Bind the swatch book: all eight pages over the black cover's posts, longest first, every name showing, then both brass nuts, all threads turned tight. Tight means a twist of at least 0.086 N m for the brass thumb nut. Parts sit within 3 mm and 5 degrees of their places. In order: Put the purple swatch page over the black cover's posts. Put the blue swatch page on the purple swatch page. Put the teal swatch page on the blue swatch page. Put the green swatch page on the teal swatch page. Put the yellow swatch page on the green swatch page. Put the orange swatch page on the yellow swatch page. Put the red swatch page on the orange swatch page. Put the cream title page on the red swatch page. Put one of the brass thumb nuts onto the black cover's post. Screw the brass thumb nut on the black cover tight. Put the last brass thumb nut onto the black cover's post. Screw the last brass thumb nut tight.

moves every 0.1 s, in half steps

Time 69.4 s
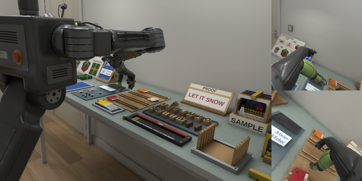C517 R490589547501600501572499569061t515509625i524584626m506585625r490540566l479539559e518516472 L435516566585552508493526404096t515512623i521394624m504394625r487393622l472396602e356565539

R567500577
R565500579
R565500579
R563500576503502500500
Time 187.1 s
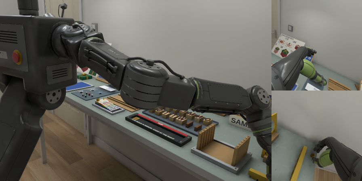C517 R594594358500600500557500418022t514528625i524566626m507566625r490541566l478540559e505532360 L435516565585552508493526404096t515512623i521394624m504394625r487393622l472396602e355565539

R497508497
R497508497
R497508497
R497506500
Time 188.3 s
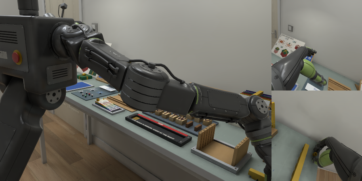C517 R593600357500600500557500418022t514528625i524566626m507566625r490541566l478540559e506533361 L435516565585552508493526404096t515512623i521394624m504394625r487393622l472396602e355565539

Rt501502500i500498500m500499500
Rt501507500i500494500m500495500
hold
Rt500506500i500494500m500495500
Rt500506500i500494500m500495500
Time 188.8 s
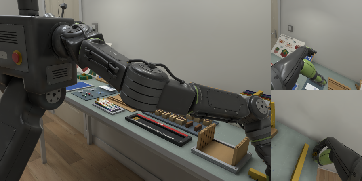C517 R593600357500600500557500418011t515534625i524560626m507561625r490541566l478540559e506533361 L435516565585552508493526404096t515512623i521394624m504394625r487393622l472396602e355565539

Rt500501500i500499500m500495500
Rt500504498i499498499m500499499
Rt501510496i499496498m499498498r500500499l501500499
Rt502515495i498493497m499496497r500500497l501500497
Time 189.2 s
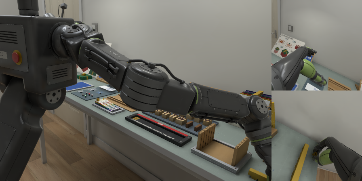C517 R593600357500600500557500418009t514536624i524559626m506560625r490541566l478540559e506533361 L435516565585552508493526404096t515512623i521394624m504394625r487393622l472396602e355565539

R499488501t502511497i499494498
R499474501i499493498r500500497
R499454501t502510497r500500497l500500498e496496496
R499432501i498493498l500500498e494494494
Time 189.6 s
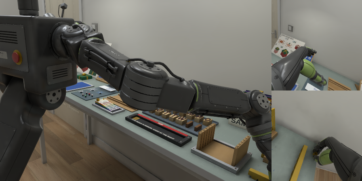C517 R594595357500600500557500418007t514537624i525558626m506559625r490540562l479540556e505532360 L435516565585552508493526404096t515512623i521394624m504394625r487393622l472396602e355565539

R499410501t502511497r500500497l501501498e496486493
R496396504r500500497l501501498e500482494
R487402524500498500500t503513496i498492497m500495498l500501498e496482493
R476420552500492500500t503514495i498491497m500494498r500501497l500500498e493490493
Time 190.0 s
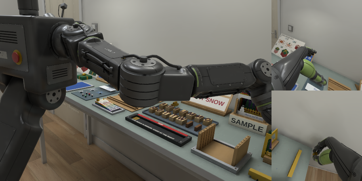C517 R593574359500600500557500418007t514537624i524559626m506559625r490540559l479541553e504529358 L435516565585552509493527404096t515512623i521394624m504394625r487393622l472396602e355565539

R466448577500486500500l500500498e490500493
R461476594501484501500l500501498e493502496
R455494602501482501500r499501499e500500500
R455498605500482500500e501502501
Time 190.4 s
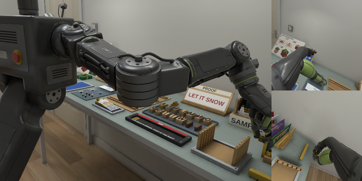C517 R585568378500600500566500425006t515538624i524559626m506559625r490541557l478542551e502529357 L435516565585552509493526404096t515512623i521394624m504394625r487393622l472396602e355565539

R454500603500482500500e510500507
R455498605501482501500e517496511
R455498605500482503500e524492515
R455498605501482501500e530494524
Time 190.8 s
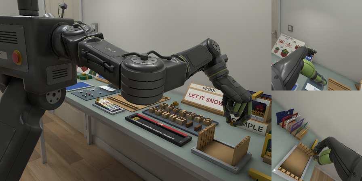C517 R575568400500600500576500434006t515538624i524559626m506559625r490542556l478542551e506528359 L435516565585552509493526404096t515512623i521394624m504394625r487393622l472396602e356565539

R452498602501482501500e531492525
R451498601501480501500e534486528
R450500596500480500500e538484535
R448500598500480500500e541480538
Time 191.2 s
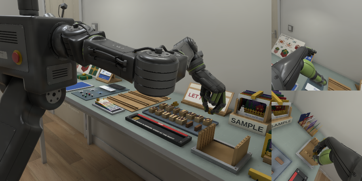C517 R565568422501600500584499446006t515538624i524559626m506559625r490542556l478542551e513526366 L435516565585552509493526404096t515512623i521394624m504394625r487393622l472396602e356565539

R444502596501480501500e541480541
R441504594501478501500e541478546
R437506589500476500500e541476552
R434508589500476500500
